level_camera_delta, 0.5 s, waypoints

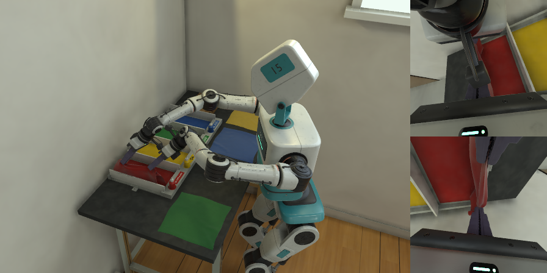R -377 1126 1302, -61 79 -5, -36 -33 -87, 2. L -239 1117 1254, -68 73 -1, 36 34 87, 2. Base. Camera 2058, 1 60 80, 100 -1 0

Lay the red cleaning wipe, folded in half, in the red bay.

R521531559514500494501 L519535555513500494498 B500500500
